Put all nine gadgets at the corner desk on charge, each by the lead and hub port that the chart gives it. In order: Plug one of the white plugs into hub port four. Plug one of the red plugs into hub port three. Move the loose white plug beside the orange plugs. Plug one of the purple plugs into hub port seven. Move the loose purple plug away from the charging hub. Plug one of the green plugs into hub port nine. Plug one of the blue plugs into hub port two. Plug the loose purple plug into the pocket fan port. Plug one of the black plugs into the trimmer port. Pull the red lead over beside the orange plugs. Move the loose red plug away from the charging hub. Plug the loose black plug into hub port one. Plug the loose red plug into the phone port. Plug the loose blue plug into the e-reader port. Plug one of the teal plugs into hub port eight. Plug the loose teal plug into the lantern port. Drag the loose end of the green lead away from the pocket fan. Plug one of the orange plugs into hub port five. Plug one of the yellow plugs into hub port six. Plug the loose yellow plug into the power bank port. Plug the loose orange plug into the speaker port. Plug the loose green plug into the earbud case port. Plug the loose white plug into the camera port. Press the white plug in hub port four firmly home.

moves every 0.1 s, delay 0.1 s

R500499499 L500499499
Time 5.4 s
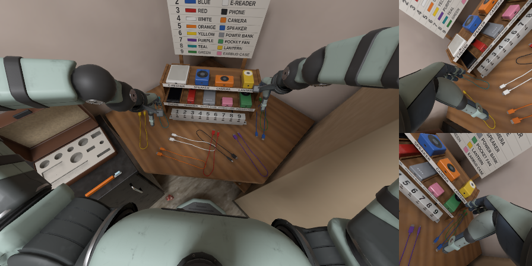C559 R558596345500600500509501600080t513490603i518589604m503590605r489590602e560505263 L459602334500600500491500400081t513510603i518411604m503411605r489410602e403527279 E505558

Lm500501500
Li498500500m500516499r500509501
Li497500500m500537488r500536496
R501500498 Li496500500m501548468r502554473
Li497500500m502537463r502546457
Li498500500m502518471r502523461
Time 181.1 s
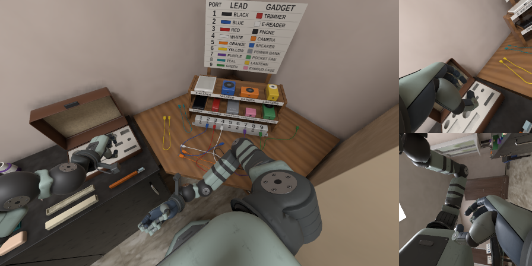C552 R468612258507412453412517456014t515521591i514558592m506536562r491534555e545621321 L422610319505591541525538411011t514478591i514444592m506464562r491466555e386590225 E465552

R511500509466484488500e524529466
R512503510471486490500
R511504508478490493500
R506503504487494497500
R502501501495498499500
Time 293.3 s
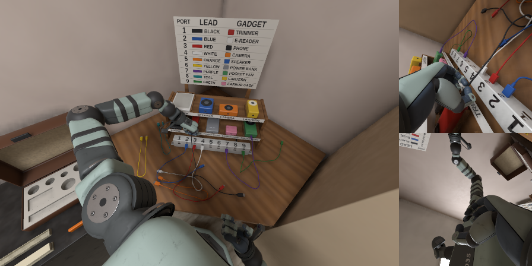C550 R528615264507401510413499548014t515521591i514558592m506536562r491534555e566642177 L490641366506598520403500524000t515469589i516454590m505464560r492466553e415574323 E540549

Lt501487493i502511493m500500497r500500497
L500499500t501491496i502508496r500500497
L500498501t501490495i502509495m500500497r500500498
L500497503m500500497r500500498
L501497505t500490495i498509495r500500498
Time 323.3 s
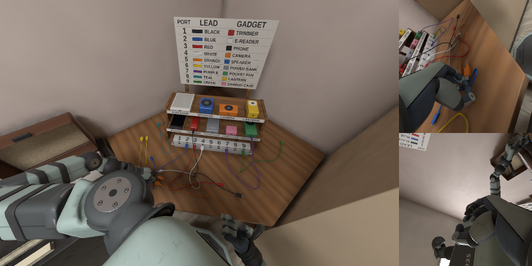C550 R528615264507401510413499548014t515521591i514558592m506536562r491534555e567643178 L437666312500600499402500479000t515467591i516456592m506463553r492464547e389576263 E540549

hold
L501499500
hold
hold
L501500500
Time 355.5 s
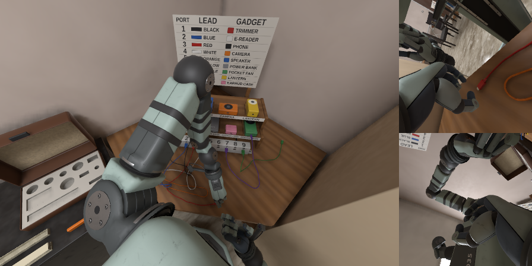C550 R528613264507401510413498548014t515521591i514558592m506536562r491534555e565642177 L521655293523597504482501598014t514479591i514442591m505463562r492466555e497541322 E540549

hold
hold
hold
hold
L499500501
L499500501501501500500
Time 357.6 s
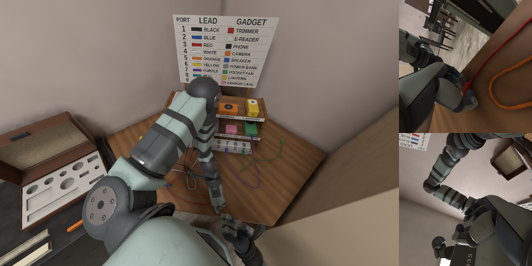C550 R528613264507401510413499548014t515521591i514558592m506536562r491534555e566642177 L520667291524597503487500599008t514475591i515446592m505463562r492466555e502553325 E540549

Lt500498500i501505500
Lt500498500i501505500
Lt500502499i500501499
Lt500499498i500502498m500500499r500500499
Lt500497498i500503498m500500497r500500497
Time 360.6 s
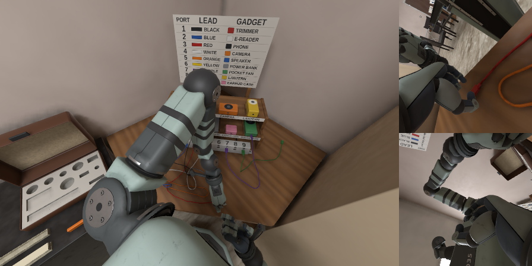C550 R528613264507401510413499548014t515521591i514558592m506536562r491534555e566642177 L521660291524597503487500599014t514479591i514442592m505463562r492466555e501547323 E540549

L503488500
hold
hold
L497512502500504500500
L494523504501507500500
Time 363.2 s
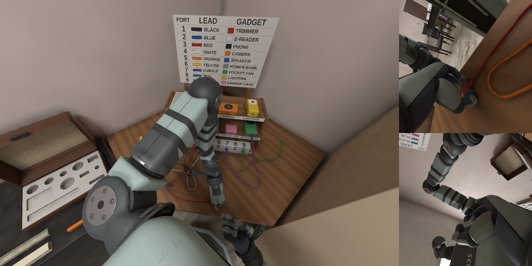C550 R528613264507401510413499548014t515521591i514558592m506536562r491534555e566642177 L521667292525597501494500600004t515473590i516451591m506463557r492466551e503552324 E540549

L499478499t501489495i501511494m500500498r500499498
L498471501500499500500t501493497i499507496r500499498
L491472508500493500500m500499498
L482476516500486500500r500499498
L474479524500481500500
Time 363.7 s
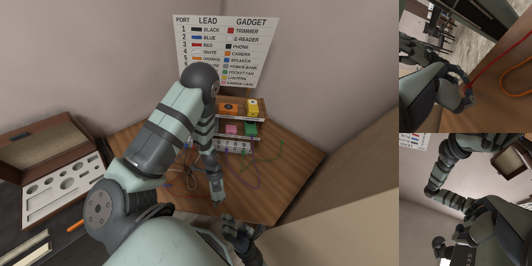C550 R528613264507401510413498548014t515521591i514558592m506536562r491534555e565642177 L519656294524597503490500600003t514473590i517452592m506463554r492464548e498542322 E540549

L470481530500478500500
L468483533500476500500
L467484534500476500500
L468485534500476500500t501491496i502508496
L469486535500476500500t501489495i502509494
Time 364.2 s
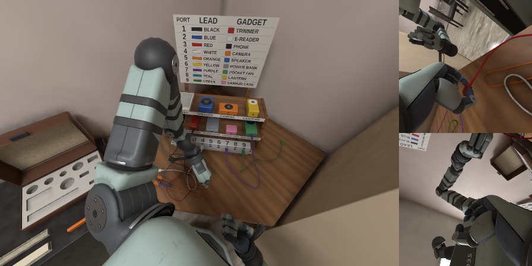C550 R528613264507401510412499548014t515521591i514558592m506536562r491534555e566642177 L504646310521597512452500588004t515473590i515452592m506462553r492464547e474532326 E540549

L469486536500476500500t501493497i501507496
L469485536500477500500
L470485536500477500500
L471485538500476501500
L472486539500476501500
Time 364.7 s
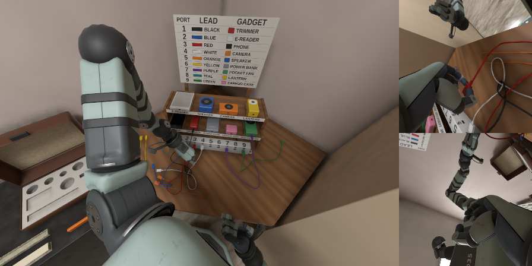C550 R528613264507401510412499548014t515521591i514558592m506536562r491534555e566642177 L487639330515597519420500559004t515473590i515452591m506462553r492464547e454527322 E540549

L473486540500476500500
L476487541500476500500e490499496
L479489542500478501500e499501501
L485495538500486501500e499506505
L490499532501493500500
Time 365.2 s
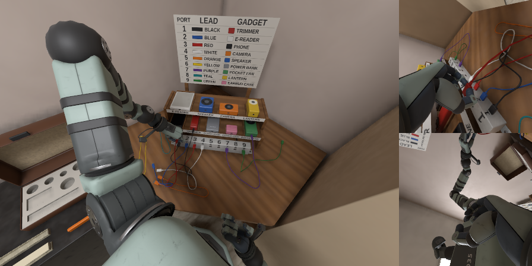C550 R528613264507401510413499548014t515521591i514558592m506536562r491534555e566642177 L473632352505597523402500520004t515473590i515452591m506462553r492464547e446525319 E540549

L495500518
hold
L501499499
L501499498
L500501500
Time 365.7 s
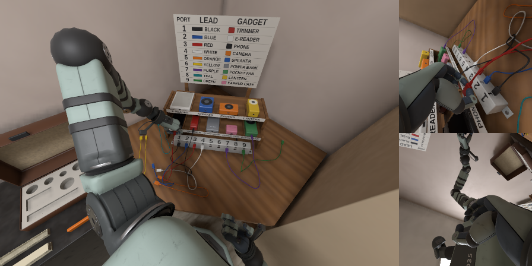C550 R528613264507401510413499548014t515521591i514558592m506536562r491534555e566642177 L470632361504597524401500514004t515473590i515452591m506462553r492464547e444528320 E540549

L496507507499503501500
L493515515498505501500
L491519519498506501500
L492518519498505501500t500492497
L495510514499503501500t500493497
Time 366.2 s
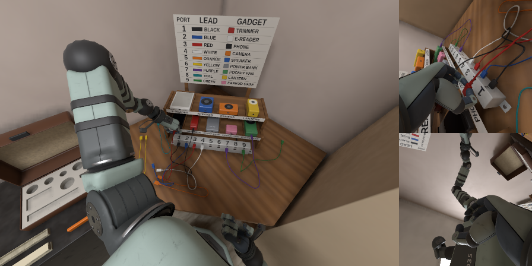C550 R528613264507401510413499548014t515521591i514558592m506536562r491534555e566642177 L467637367504598522402499520004t515473590i515452591m506462553r492464547e442535325 E540549

L499502508
L501498503
hold
hold
hold
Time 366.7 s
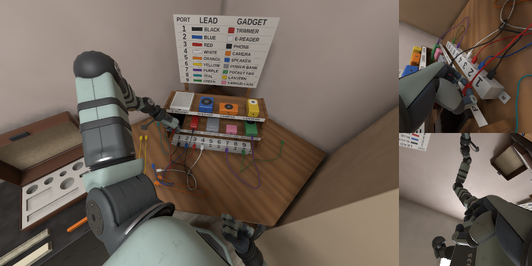C550 R528613264507401510413499548014t515521591i514558592m506536562r491534555e566642177 L466640372503598520403499522004t515473590i515452591m506462553r492464547e441540328 E540549

hold
hold
L501499497
hold
hold
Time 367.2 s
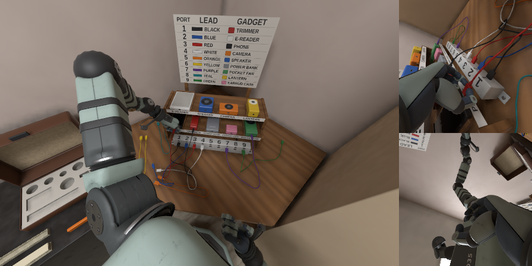C550 R528613264507401510413499548014t515521591i514558592m506536562r491534555e566642177 L466640371503598521403499522004t515473590i515452591m506462553r492464547e441539328 E540549

L500498498
hold
Lt501492496i502508495
L499499499500499498500t500489495i502511494
L499498499501497497500t501488494
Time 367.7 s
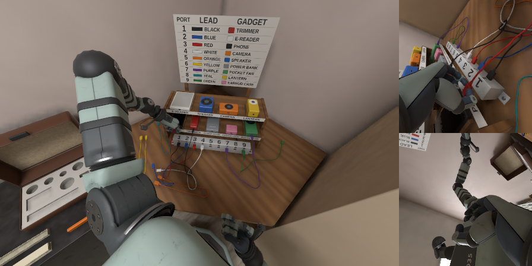C550 R528613264507401510413499548014t515521591i514558592m506536562r491534555e566642177 L466640371504598521402499522004t515473590i516452591m506462553r492464547e441539328 E540549

L499499499501497498500i501512493
Lt501487494
L500499499t502487494
L500499501
L500499501
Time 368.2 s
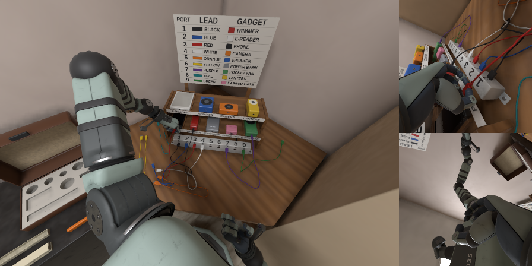C550 R528613264507401510413499548014t515521591i514558592m506536562r491534555e566642177 L466640371505598521402501519003t514473590i518452592m506462553r492464547e439540327 E540549

L501499501
L502499501
L502499501500501500500
L501499501500503500500
L500499502500503500500
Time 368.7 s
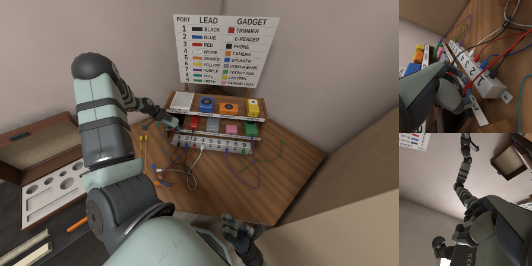C550 R528613264507401510413499548014t515521591i514558592m506536562r491534555e566642177 L467640373506598521402501520003t514473590i518452592m506462553r492464547e439540328 E540549

L500499501500502500500
hold
Lt503488494
L500499499
L500499498i500512492
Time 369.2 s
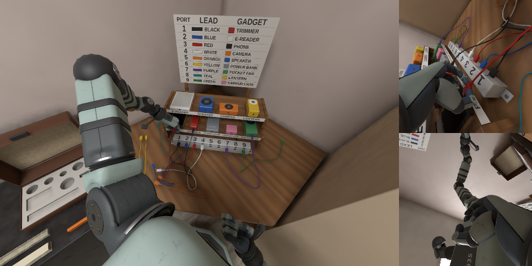C550 R528613264507401510413499548014t515521591i514558592m506536562r491534555e566642177 L467640373506598521403501523003t515473591i518452592m506462553r492464547e439541328 E540549

L499499494
L499499490501499500500
L500499489501492497500t502488495
L500499492501485495500
L500499498501488496500
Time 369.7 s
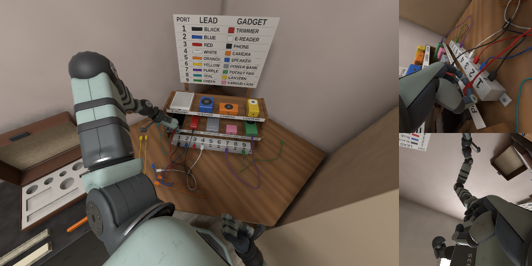C550 R528613264507401510413499548014t515521591i514558592m506536562r491534555e566642177 L466640370507597522401504515003t516473591i517452592m506462553r492464547e439540327 E540549

L501499503
L501499504500499500500
hold
hold
hold
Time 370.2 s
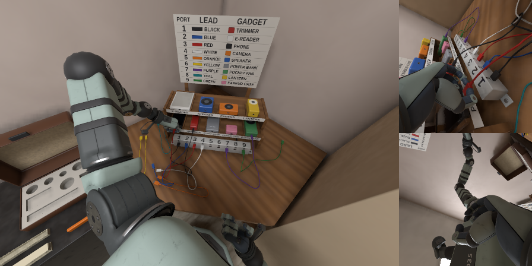C550 R528613264507401510413499548014t515521591i514558592m506536562r491534555e566642177 L466640371508597523400506508003t516473591i517452592m506462553r492464547e437539326 E540549

hold
hold
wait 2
L499499500498504502500
L498499500497508503500
L499499501498507503500
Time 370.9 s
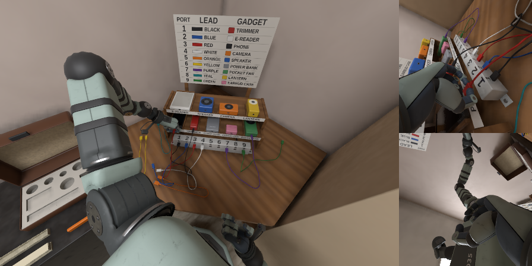C550 R528613264507401510413499548014t515521591i514558592m506536562r491534555e566642177 L466640372507597522401505510003t516473591i517452592m506462553r492464547e437540327 E540549

L500499501499503501500
L501499501
L500500500
L500500501
hold
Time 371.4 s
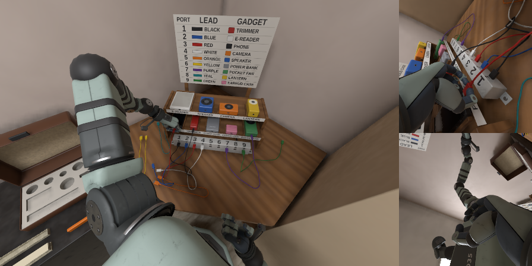C550 R528613264507401510413499548014t515521591i514558592m506536562r491534555e566642177 L466640373506598519401503516003t516473591i517452592m506462553r492464547e438541328 E540549

L501499501
L501499501
hold
Lt502486493i501513491
L500499500t502484491i502515489
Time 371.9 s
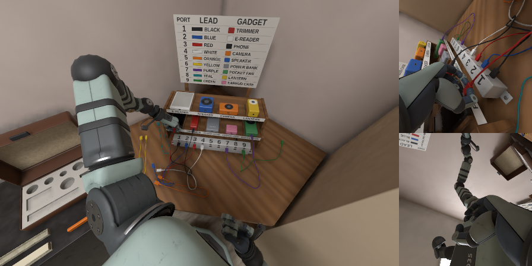C550 R528613264507401510413499548014t515521591i514558592m506536562r491534555e566642177 L466640373506598519401503515003t516473591i517452592m506462553r492464547e438542328 E540549

Lt502481489i502517487
Lt502479488i504518486
Lt502477486i505520485
Lt502476484i505521483
hold
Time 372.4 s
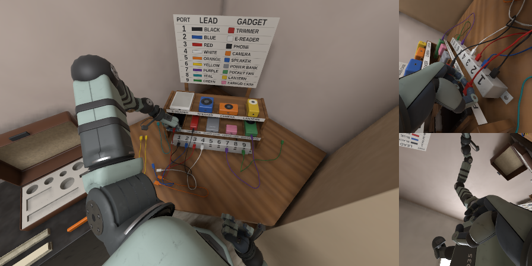C550 R528613264507401510413499548014t515521591i514558592m506536562r491534555e566642177 L466640374506598519401503516003t517473591i515452592m506462553r492464547e438542328 E540549

L500498499500501500500
L500498498500502500500
L500498498500503500500t501478485i505520484
L500498498500504500500t501482489i504517488m500500499
L500499499t500486493i503513492r499499499
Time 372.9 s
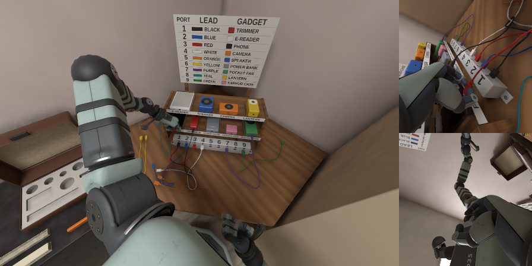C550 R528613264507401510413499548014t515521591i514558592m506536562r491534555e566642177 L466640373507598519402503518003t517473591i515452592m506462553r492464547e438542328 E540549

L500499499500502500500t499489494i502511493
L500499500501503500500
hold
L501499501500502500500i499512492r500501501
hold
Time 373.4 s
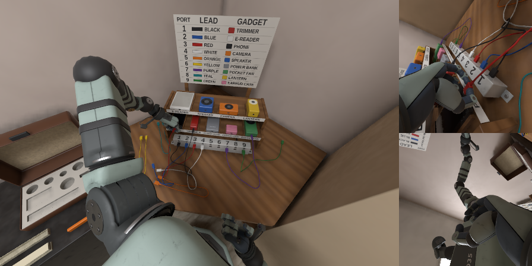C550 R528613264507401510412499548014t515521591i514558592m506536562r491534555e566642177 L466640374508598519403503523003t515473591i520452592m506462552r491463546e439543329 E540549

L500499500t502488494i498513491m500500501
Lt502485492i501514490
Lt503483490i503516488
Lt503481489i503518487
Lt503479487i504520485
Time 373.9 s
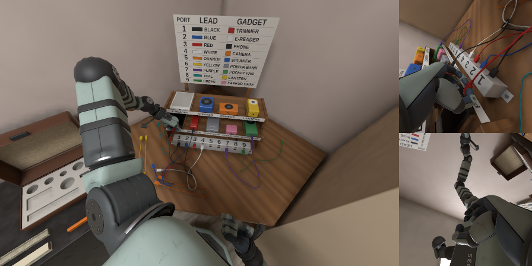C550 R528613264507401510413499548014t515521591i514558592m506536562r491534555e566642177 L466640374508598519403503524003t516473591i516452592m506462553r491464547e438543329 E540549

Lt502476485i505521483
hold
hold
hold
hold
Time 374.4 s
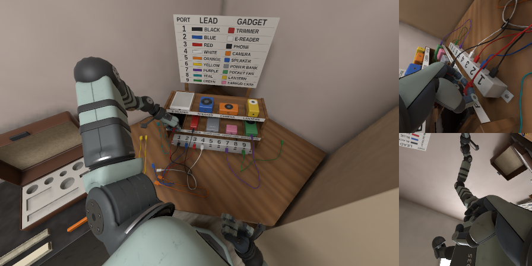C550 R528613264507401510413499548014t515521591i514558592m506536562r491534555e566642177 L466640374508598519403503524003t518473591i515452592m506462553r491464547e438543329 E540549

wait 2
L500499498
hold
L500499497500499500500t500478486i505520485
Lt499482489i503516488m500500499r500499499
Lt499487493i503513492
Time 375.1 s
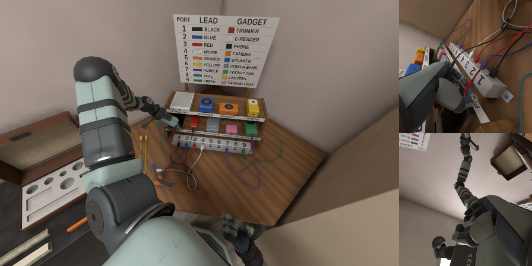C550 R528613264507401510413499548014t515521591i514558592m506536562r491534555e566642177 L466640373508598519403503524003t517473592i515452592m506462553r491464547e438543329 E540549

Lt499489494i503511493
hold
hold
hold
hold
hold
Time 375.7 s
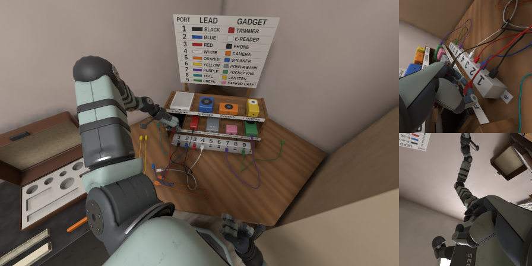C550 R528613264507401510413499548014t515521591i514558592m506536562r491534555e566642177 L466640373508598519403503523004t517473591i515452592m506462552r491463546e438542328 E540549

L501499499
hold
L501499500500501500500
L500499501500502500500
L500499502500502500500
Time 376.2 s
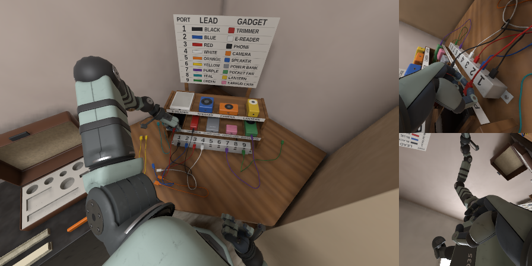C550 R528613264507401510413499548014t515521591i514558592m506536562r491534555e566642177 L467640373508598519403503524004t517473591i515452592m506462552r491463546e439543329 E540549

L500499502501503500500t499486492i503513491m500500501r500501501
L500499503501503500500t499484490i503515489
L500500503500502500500t500482489i504517487
L501500502t500480487i504519485
Lt500478486i504520484
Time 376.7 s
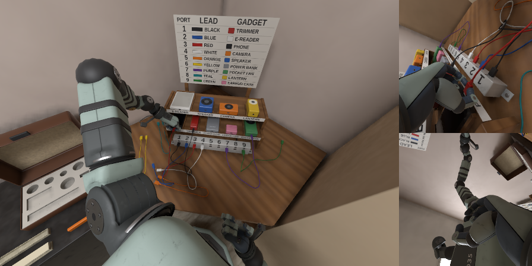C550 R528613264507401510413499548014t515521591i514558592m506536562r491534555e566643178 L466640375509598518404503528003t517473591i516452592m506462553r491464547e438544330 E540549

L501499501t501477485i505521483
hold
hold
L501499502501499501500
L501500503502499501500
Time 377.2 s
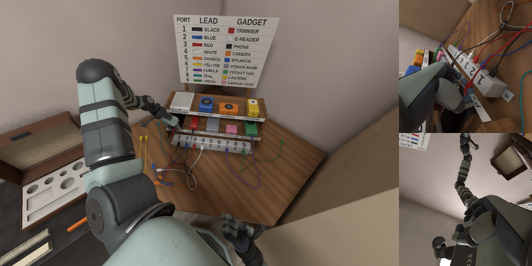C550 R528613264507401510413499548014t515521591i514558592m506536562r491534555e566643177 L466640374508598518404503528003t517473591i515452592m506462553r491464547e439544330 E540549

L501500503502498501500
L501500504502498502500
L501499505502498502500
Lt500477484
L500500505
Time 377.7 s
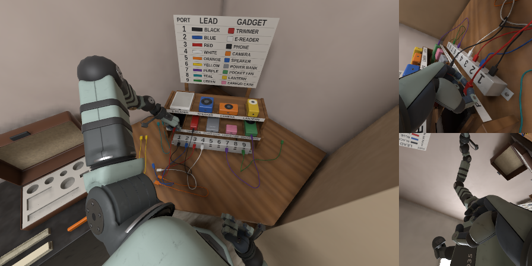C550 R528613264507401510413499548014t515521591i514558592m506536562r491534555e566643178 L467640375505598521403500525003t518473591i515452592m506462553r491464547e440543330 E540549

L500500504501500500500
hold
hold
hold
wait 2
L500500503
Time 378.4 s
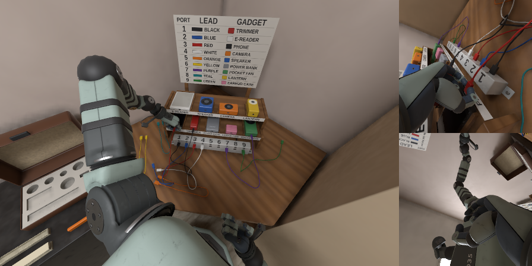C550 R528613264507401510413499548014t515521591i514558592m506536562r491534555e566643178 L467640376505598522403500525003t518472591i515452592m506462553r491464547e440542330 E540549

L500500504501499500500
L500500505
L500500506501500500500
L500501507
hold
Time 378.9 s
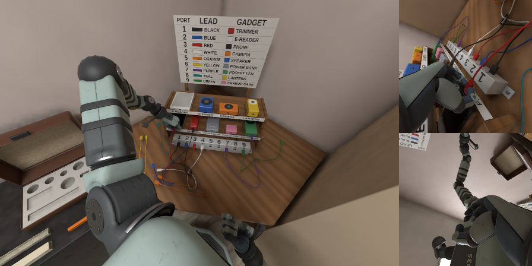C550 R528613265507401510413499548014t515521591i514558592m506536562r491534555e566643178 L467640376505597522403499525003t518472591i515452592m506462553r491464547e440543330 E540549

Lt498477484i505522482
L499501506501500500500
L499500504
hold
hold
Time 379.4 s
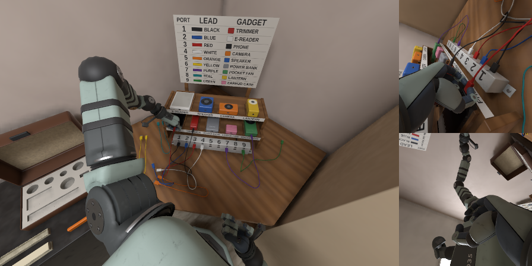C550 R528613264507401510413499548014t515521591i514558592m506536562r491534555e566643178 L467640377505597523403499525003t517472591i516452592m506462553r491464547e440543330 E540549

L499499502
Lt499482489i504518487
Lt499493497i501507497
L499499501t500501500i500500501
Li500499500
Lt500502500
Li500499499
Lt500503500i500497499
Lt499504500i499495499m500501503r500501502
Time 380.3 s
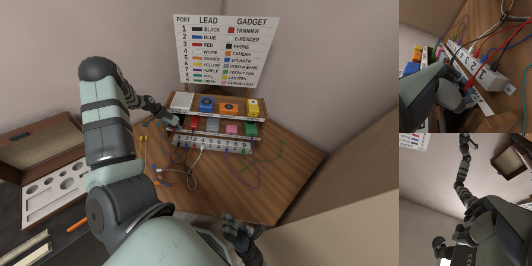C550 R528613264507401510413499548014t515521591i514558592m506536562r491534555e566642177 L467640377505597523403499525006t517474591i515450592m506462553r491464547e440543329 E540549

Lt498502499i499495499m500500505r501502505
L500499499i500498500m500500505r501502506
L500498499t498501499i500498500m500500505r501501505
L500493496t498501500m500501504r500500504
L499486493t497502500m500501504
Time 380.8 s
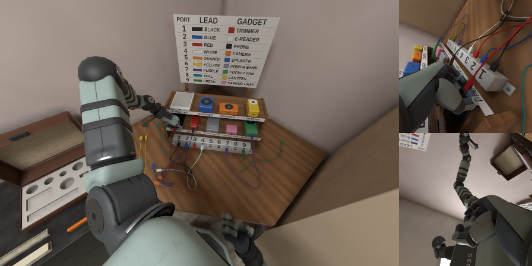C550 R528613264507401510412499548014t515521591i514558592m506536562r491534555e566642177 L466640377505597523403499525010t516476590i515445592m506463558r492466553e440543329 E540549

L498477488t499501500
L497471482500499500500t499502500i499499500r500500501
L494478470500493500500t500501500
L490491460500486500500
L483504452500480500500i500499500e504480485
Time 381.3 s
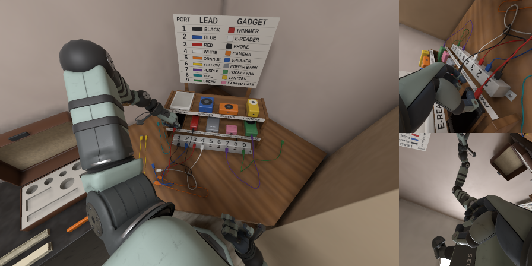C550 R528613264507401510413499548014t515521591i514558592m506536562r491534555e566642177 L465630369504597523402499521013t514479590i514443591m506464562r492466555e441531322 E540549

L477513449500477500500e508490495
L472522452500476500500e497504502
L469530458500476500500e480516506
L467537464500476500500e472531513
L466540470500478500500e468540514
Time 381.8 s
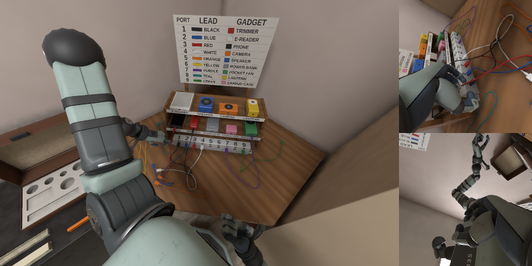C550 R528613264507401510412499548014t515521591i514558592m506536562r491534555e566642177 L451639345495597524402500481013t514479590i514442592m506464562r492466555e439529320 E540549

L471537478500484500500e468540509
L479530486500491500500e472532503
L489517492
L497506496500499501500
hold
